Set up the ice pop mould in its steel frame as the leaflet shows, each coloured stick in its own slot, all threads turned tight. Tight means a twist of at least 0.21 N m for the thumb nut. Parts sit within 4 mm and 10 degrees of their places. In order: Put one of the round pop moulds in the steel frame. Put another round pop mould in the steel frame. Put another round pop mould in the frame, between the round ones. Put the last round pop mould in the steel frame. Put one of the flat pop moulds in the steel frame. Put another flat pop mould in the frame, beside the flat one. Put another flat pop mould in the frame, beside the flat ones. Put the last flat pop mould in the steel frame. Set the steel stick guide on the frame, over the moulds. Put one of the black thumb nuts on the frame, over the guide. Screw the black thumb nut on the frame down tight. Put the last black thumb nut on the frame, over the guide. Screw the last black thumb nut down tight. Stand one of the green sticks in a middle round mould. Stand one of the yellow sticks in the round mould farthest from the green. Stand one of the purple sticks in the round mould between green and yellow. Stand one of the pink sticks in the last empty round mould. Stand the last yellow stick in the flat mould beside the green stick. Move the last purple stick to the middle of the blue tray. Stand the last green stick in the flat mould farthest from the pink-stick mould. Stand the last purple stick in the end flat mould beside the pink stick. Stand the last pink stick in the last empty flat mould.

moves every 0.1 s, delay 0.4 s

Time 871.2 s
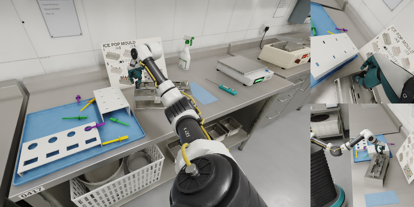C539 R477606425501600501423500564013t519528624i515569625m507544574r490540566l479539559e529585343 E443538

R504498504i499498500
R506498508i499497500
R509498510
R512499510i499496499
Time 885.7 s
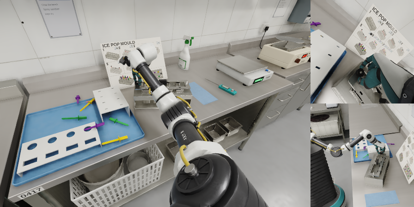C539 R477606430500600500459500591016t510526624i520570626m507545562r490543556l478542551e520589342 E443538

Rm500499504l500500502
Rt501500500
Rr500501501
R501496498500499500500r500501501l500500501
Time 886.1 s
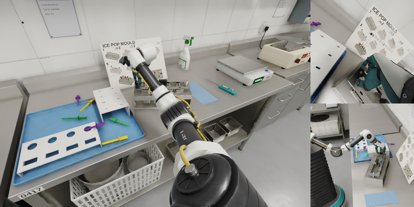C539 R477606430500600500459500591023t514521624i515573626m507544571r490540562l479539557e520589342 E443538

R501489498500493499500r500501501
R500481496501486498500r500500501
R499482485504483493500
R499487473508482487500
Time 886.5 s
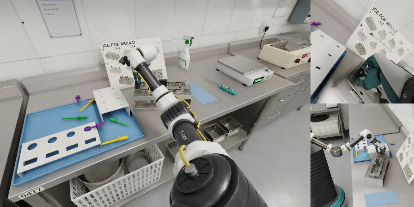C539 R477606430500600500459500591022t515521624i515572625m507543574r490540565l478540559e520589342 E443538

R499494465511484483500
R498497462513486482500
R498499460513486481500
R499500460513486480500
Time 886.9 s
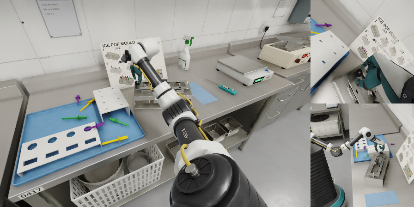C539 R477600425510599506440501580022t515521624i515572625m507543574r490540566l478540559e523588342 E443538

R499501461512487480500
R498502460512487480500
R498505461513487480500
R499510462513487481500
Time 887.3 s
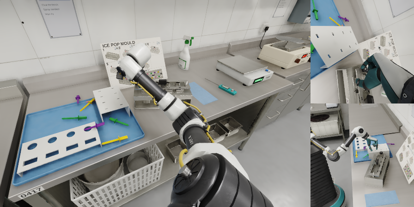C539 R477599411532590529425505566022t515521624i515572625m507543574r490540566l478540559e532595338 E443538

R500524464512488482500
R500537468510489484500
R500547476507492488500
R500549482506495491500
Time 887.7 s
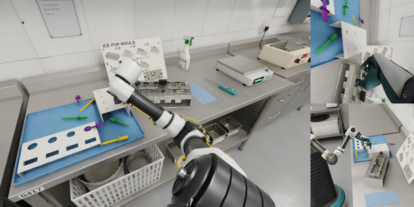C539 R477602396547571552417517553022t515521624i515572625m507543574r490540566l478540559e531607329 E443538

R500541488504496493500
R500528491503497496500
R500514495
hold
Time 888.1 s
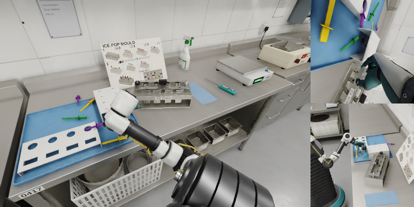C539 R477619386551555566415526545022t515521624i515572625m507543574r490540566l478540559e531623311 E443538

R500499499500500499500
hold
R499498499500500500500
hold
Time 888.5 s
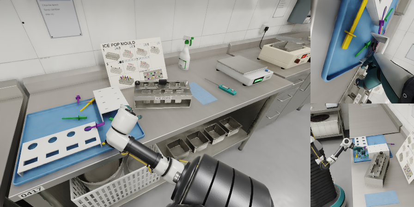C539 R477627385552551569414528543022t515521624i515572625m507543574r490540566l478540559e532627304 E443538

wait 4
R499499500
hold
hold
hold
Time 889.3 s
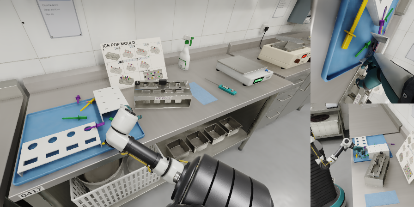C539 R477627385552551569415529543022t515521624i515572625m507543574r490540566l478540559e532627304 E443538

R500489498
R500479498
R499466499
R499458499
R499454499
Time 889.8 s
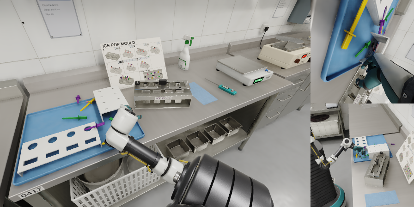C539 R477627385552551568415529543022t515521624i515572625m507543574r490540566l478540559e532627305 E443538

R499456499
R500464499
R500474499
R499486499
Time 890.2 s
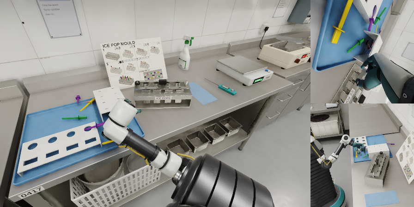C539 R477613385552551569414529543022t515521624i515572625m507543574r490540566l478540559e528622313 E443538

hold
hold
hold
hold
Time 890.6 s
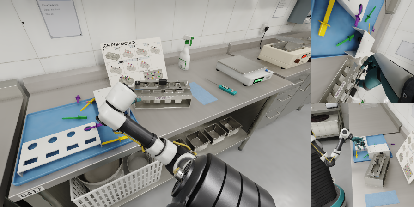C539 R477600385552551569414529543022t515521624i515572625m507543574r490540566l478540559e523619318 E443538

Rt515506500i500511500m499499504r500500502
Rt541526492i501534496m498509530r500498515l501499506
Rt551547477i505553485m496551551r497524547l497506529
Rt535561461i508555473m498596531r493575547l486542544
Rt504558456i508531481m500593499r493604511l478575523
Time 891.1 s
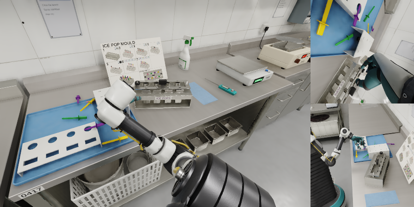C539 R477600385552551569415529543022t518522625i515575626m506543575r490540566l478540559e523619318 E443538

Rt487538470i507513490l484573496
Rt488518486i504506494l497539485
Rt494506497i502505495m500508493r499508493l500514489
Rt496502500i501504496m500506495l501506494
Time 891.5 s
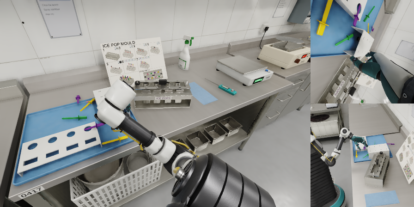C539 R477600385552551569415529543034t571585588i522636604m503630620r484609619l462578606e523619318 E443538

R500494498m500505495r500502499e505493502
R500486498r500501499e504486501
R500477499e503478500
R500473498e501475500
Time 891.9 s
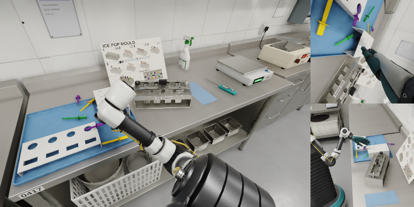C539 R477600385552551569414529543029t558603574i526643598m504651604r482644598l459621587e523619318 E443538

R499471498e500474501
R499474498e501475501
R499476499e502476500
R499479499e504477500
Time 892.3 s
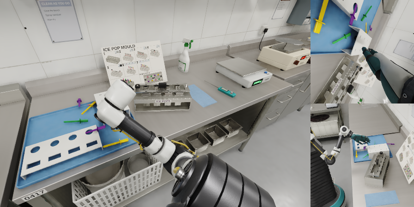C538 R476599386552551569415529543030t556604574i527643597m504653602r482645597l460623585e521619319 E443538

R499479499e504478500
R499479499e503478500
R499482498e505479499
R499488498e507484498
